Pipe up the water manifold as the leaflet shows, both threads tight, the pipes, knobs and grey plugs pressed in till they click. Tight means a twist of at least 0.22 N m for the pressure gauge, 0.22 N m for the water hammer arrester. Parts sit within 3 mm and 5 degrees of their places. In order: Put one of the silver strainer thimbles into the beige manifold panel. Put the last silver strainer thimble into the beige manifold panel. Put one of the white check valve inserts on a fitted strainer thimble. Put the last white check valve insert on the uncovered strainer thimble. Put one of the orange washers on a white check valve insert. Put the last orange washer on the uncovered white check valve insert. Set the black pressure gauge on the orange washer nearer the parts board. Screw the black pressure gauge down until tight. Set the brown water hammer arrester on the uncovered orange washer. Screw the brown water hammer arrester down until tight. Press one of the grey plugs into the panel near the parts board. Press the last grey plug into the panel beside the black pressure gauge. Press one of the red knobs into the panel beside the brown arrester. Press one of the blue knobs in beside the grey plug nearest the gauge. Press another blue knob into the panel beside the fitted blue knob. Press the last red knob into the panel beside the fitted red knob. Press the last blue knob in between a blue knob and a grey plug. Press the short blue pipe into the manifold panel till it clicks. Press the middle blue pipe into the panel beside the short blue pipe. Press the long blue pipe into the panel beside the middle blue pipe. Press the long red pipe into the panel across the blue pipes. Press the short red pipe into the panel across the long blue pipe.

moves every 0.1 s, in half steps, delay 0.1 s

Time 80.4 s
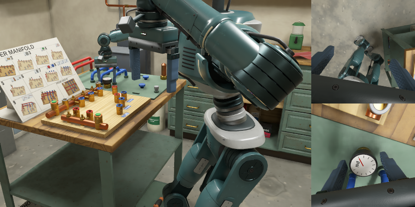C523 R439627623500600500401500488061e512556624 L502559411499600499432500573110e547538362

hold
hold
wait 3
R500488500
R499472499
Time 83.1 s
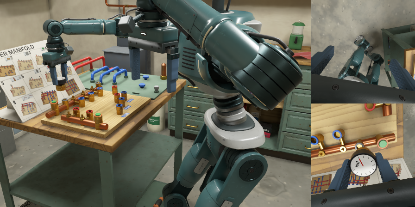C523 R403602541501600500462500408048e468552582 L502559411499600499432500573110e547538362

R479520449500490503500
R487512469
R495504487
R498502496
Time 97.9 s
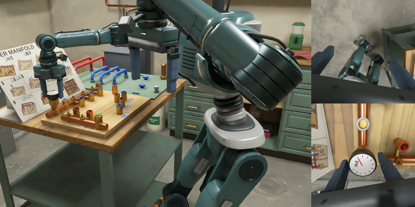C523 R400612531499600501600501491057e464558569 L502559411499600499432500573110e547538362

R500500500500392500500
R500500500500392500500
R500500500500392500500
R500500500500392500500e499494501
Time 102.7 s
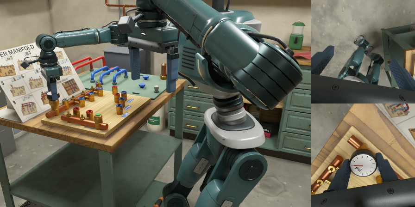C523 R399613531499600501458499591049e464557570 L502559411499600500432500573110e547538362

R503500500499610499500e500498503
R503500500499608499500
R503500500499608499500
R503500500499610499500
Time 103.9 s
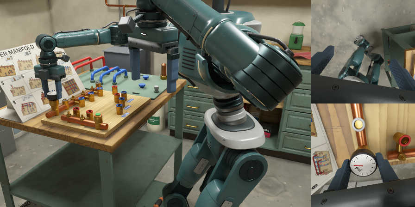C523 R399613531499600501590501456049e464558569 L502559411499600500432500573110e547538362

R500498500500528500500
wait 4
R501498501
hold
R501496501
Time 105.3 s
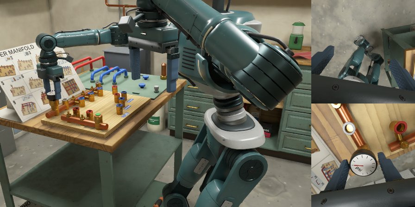C523 R400612531499600501578501437057e464558569 L502559411499600499432500573110e547538362

R500502500500482500500
R500502500500440500500
R500500500500406500500
R500500500500394500500e497496497
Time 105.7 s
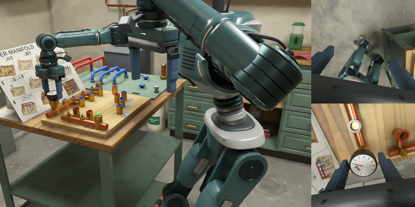C523 R400612531499600501593501462057e464558570 L502559411499600499432500573110e547538362

R500500500500390500500
R501500499500390500500
R500500500500392500500e497496497
R499500499500392500500
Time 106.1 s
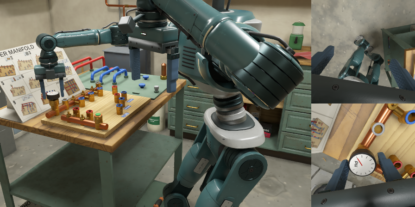C523 R400612531499600501591500542057e464558570 L502559411499600499432500573110e547538362

R499500499500392500500
R500502500500390500500
R500500500500392500500e502490504
R500500500500392500500
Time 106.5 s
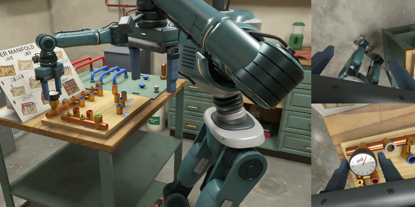C523 R400613531499600500531500595057e464558569 L502559411499600499432500573110e547538362

R500498500500392500500
R500498500500390500500
R501500501500390500500
R500500500500392500500e500496497
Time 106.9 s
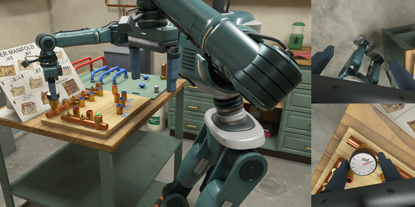C523 R400612531500600500451500587057e464557569 L502558411499600499432500573110e547538362

R500500500501394501500
R500502500501392501500
R501502501500390500500
R500500500500392500500e499492501
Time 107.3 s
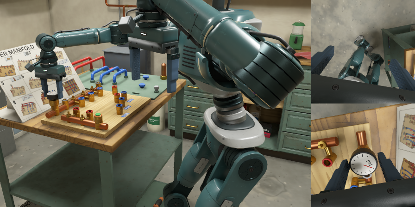C523 R400612531500600501403499525057e464557569 L502559411499600499432500574110e547538362

R500500500500392500500
R500498500500392500500
R500498500500390500500
R500502500500390500500
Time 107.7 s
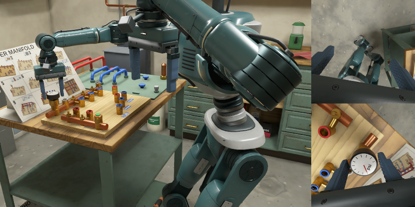C523 R400612531500600501416500446057e464556569 L502558411499600499432500573110e546539362

R500500500500392500500e500494500
R500500500500392500500
R500500500500392500500
R500502500500392500500
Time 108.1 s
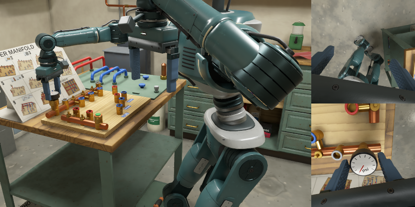C523 R400612531500600501482501402057e464555569 L502559411499600500432500573110e547538362

R500500500500408500500
R500500500500450500500
hold
hold
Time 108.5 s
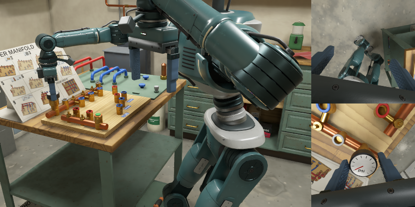C523 R400612531500600501534501406057e464556569 L502559411499600500432500573110e547538362

R500500500500500500489
hold
hold
hold
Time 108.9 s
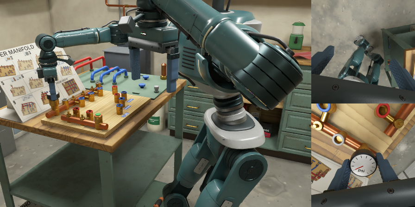C523 R400612531500600501535501406049e464556569 L502559411499600499432500573110e547538362

R500500500500518500500
R500500500500560500500e501496501
R500500500500594500500
R500500500500606500500
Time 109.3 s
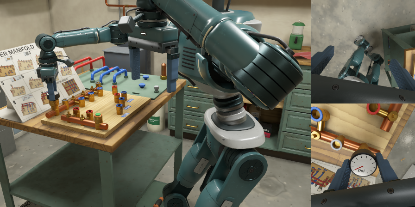C523 R400612531500600501506501400049e464556569 L502559411499600499432500573110e547538362

R500500500500610500500e501500501
R499500501500612500500
R499500501500612500500
R500500503500608500500e500498503
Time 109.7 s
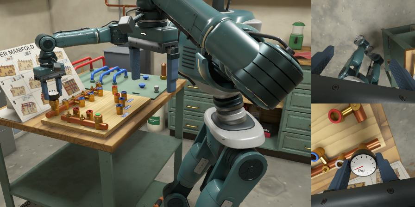C523 R400612531500600501430501428049e464556569 L502559411499600499432500573110e547538362

R500500503500608500500
R500500503500608500500
R500500503500608500500
R500500503500610500500e502496504
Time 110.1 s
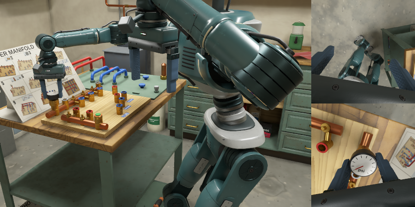C523 R399613531500600500400500501049e464557569 L502559411499600500432500573110e547538362

R503500503500610500500
R503500503501608499500
R503500503501610499500
R503500503500610500500
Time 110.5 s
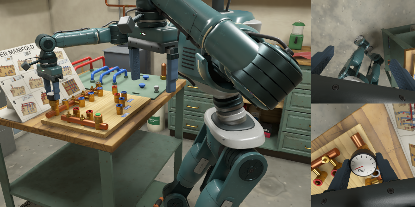C523 R399613531499600500432499574049e464557569 L502559411499600500432500573110e547538362

R503500503500610500500e499500501
R503500503499608499500
R503500500499608499500
R503500500500610497500e501500499
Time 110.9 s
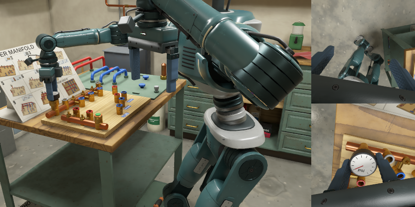C523 R399613531499600500508500600049e464557570 L502559411499600499432500573110e547538362

R503500500499608499500
R503500500500610500500
R503500500500610500500
R503500500499608499500e499500499
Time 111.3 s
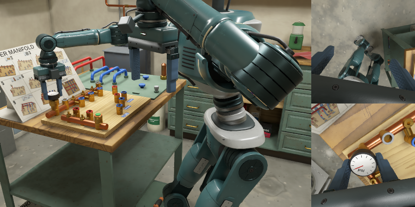C523 R399613531499600501578501562049e464558570 L502559411499600499432500573110e547538362

R503500500499608499500
R503500500500608500500
R501500501500608500500e499498501
R501500501500608500500
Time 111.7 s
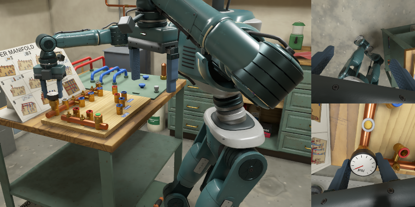C523 R400613531499600501599501485049e464558569 L502559411500600499432500573110e547538362

R500500500500592500500
R500500500500550500500
hold
hold
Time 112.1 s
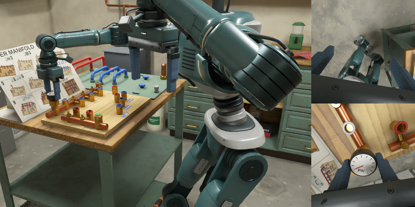C523 R400613531499600501578502437049e464558569 L502558411499600499432500573110e547538362

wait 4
R500502500
hold
hold
R500502500500500500508
hold
hold
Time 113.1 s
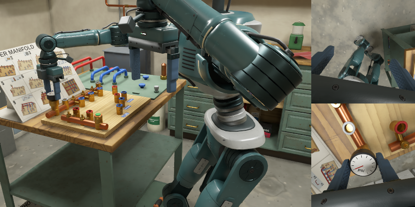C523 R400613531499600501578502437055e464558569 L502559411499600499432500573110e547538362

hold
R500498500500484500500
R500498500500444500500
R500500500500410500500
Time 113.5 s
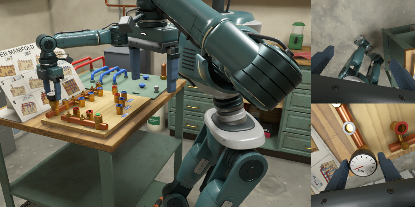C523 R400613531499600501581501441057e464559569 L502559411499600499432500573110e547538362

R500502500500396500500e499496499
R500500500500394500500
R500500500500394500500
R500500500500396500500
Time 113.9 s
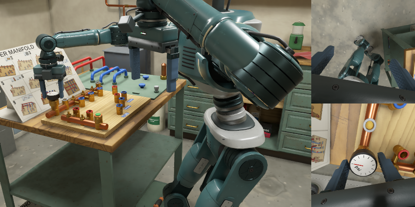C523 R400613531499600501599501510057e464558569 L502558411499600499432500574110e547538362

R500498500500394500500e499492501
R500500500500394500500
R500500500500396500500
R500500500500396500500
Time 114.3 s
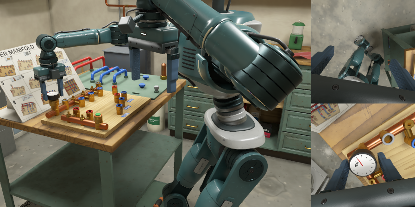C523 R400613531499600500563500578057e464557570 L502559411499600500432500573110e547538362

R500500500500394500500
R500500500500394500500e500492500
R500500500500396500500
R500500500501396501500
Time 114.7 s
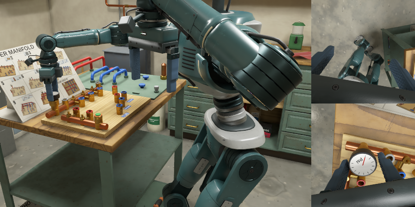C523 R400613531499600500488500599057e464557570 L502559411499600499432500573110e547538362

R500500500501394501500
R500500500500394500500
R500500500500394500500e499492499
R500500500500412500500
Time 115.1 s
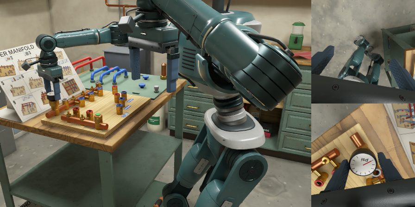C523 R400613531500600500421500561057e464557569 L502559411499600499432500573110e547538362

R500498500500452500500
hold
hold
R500500500500500500487
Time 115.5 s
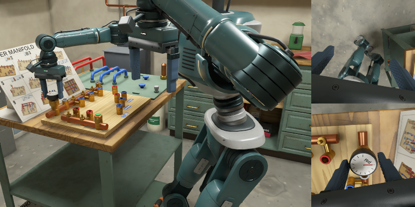C523 R400613531500600500403500525057e464556569 L502559411499600499432500573110e547538362

hold
hold
hold
hold
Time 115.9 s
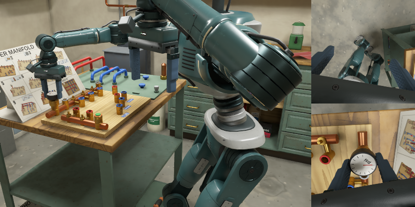C523 R400613531500600500403500525049e464556569 L502559411499600499432500573110e547538362

R500500500500500500494
R500500500500518500500
R500500500500560500500
R500502500500594500500
R500502500500606500500
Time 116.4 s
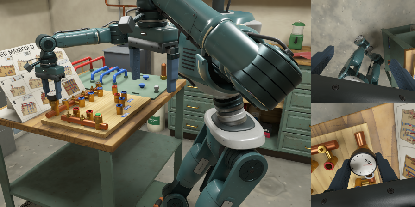C523 R400613531500600500414499552048e464557569 L502559411499600499432500573110e547538362

R500502500500610500500e500500500
R500502500500610500500
R500502500500610500500
R500502500500610500500
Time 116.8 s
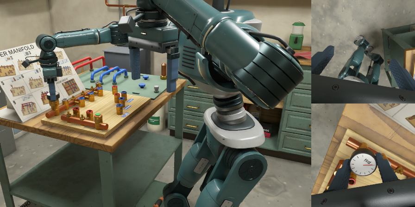C523 R400613531499600500480499598048e464557569 L502559411499600499432500574110e547538362

R500500500500610500500e500500500
R500500500500610500500
R501502501499610499500
R501500501499610499500e499498501
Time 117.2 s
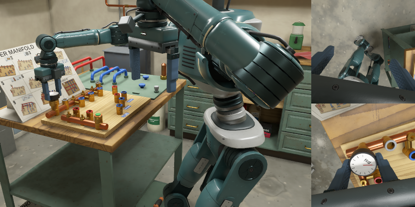C523 R400613531499600501557500582048e464558569 L502559411499600499432500573110e547538362

R501500501500598500500
R501500501500564500500
R501500501500538500500
R501500501500528500500
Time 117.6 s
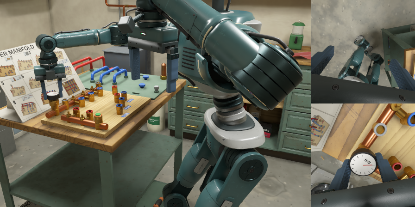C523 R400613531499600501594501534048e464558569 L502559411499600500432500573110e547538362

R501500501500526500500
R501500501500526500500
R501500501500526500500
R501500501500526500500
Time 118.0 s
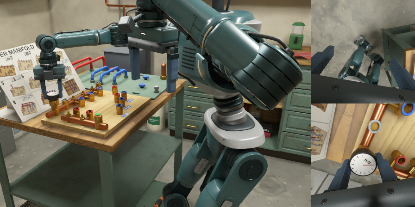C523 R400613531499600501599501515048e464558569 L502559411499600499432500573110e547538362

R501500501500526500500
R501500501500528500500
R501500501500524500500
R501500501500514500500
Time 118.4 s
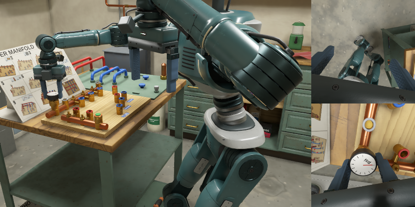C523 R399613531499600501600501496048e464559569 L502559411499600499432500573110e547538362

hold
hold
R501500501500504500510
hold
hold
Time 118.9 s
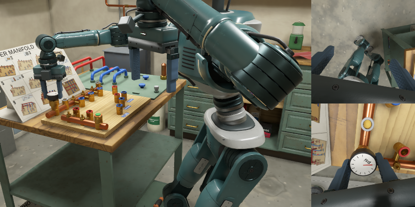C523 R400613531499600501600501493051e464559569 L502559411499600499432500573110e547538362

hold
R499496501
R500484500
R506468505e502480513
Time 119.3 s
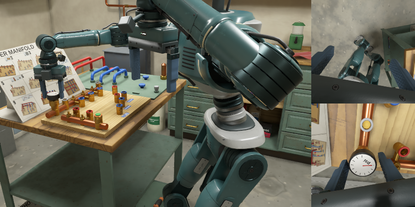C523 R400613531499600501600501492058e464559569 L502559411499600499432500573110e547538362

R518450522500498500500e507470536
R534448539500496500500
R552462561500492500500
R566476576500486500485
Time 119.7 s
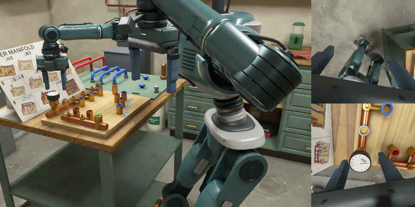C523 R404604535499600501600501493058e466554577 L502559411499600500432500573110e546539362

R573490583499482499500
R573496580500480497500
R572498582500478497500
R572500582500478500500
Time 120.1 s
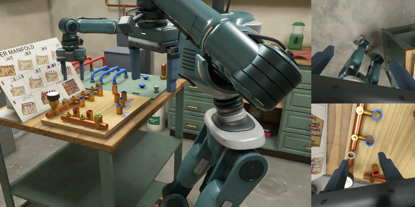C523 R419600552499600501600501505058e477554598 L502559411499600500432500573110e546539362

R573502583500478500500e580496576
R572502582500478497500e581488568
R572500582500478497500e585490558
R572500582501480499500
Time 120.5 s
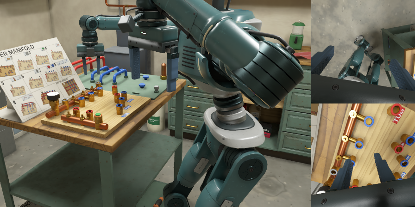C523 R434600570498600500598502522043e494553615 L502559411499600500432500574110e547538362

R572500582501480499500
R570500580500480500500
R570500580500478500500
R572500582501478499500
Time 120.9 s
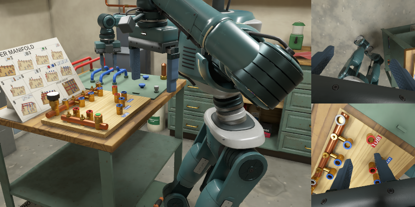C523 R450600587498600500593501536043e515552625 L502559411499600500432500573110e547538362

R570500583500478497500
R570500583500480497500
R572500582501480499500
R570500580500478500500e590496496
